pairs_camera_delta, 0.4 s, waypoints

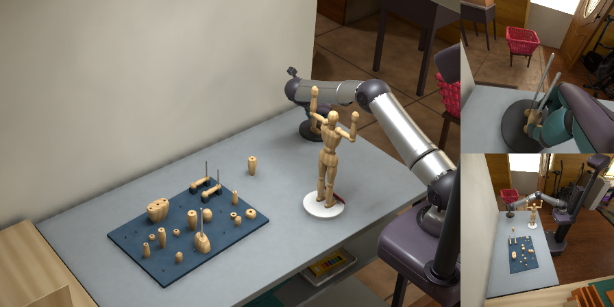R 297 -135 2529, -9 52 85, 95 -21 23, 9, tips 15 31 124, 15 65 125, 6 45 63, -10 43 56, -22 42 51. Base. Camera 1517, 0 -79 -61

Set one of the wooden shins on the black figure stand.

position x=-1 y=-35 z=-28 grip=+7 thumb thumb_x=+0 thumb_y=-6 thumb_z=+0 index index_x=+0 index_y=+2 index_z=+0 middle middle_x=+0 middle_y=-1 middle_z=+4 ring ring_x=+0 ring_y=-2 ring_z=+2 little little_x=+0 little_y=-1 little_z=+2 | base forward=+0 left=+0 turn_left=+0.0
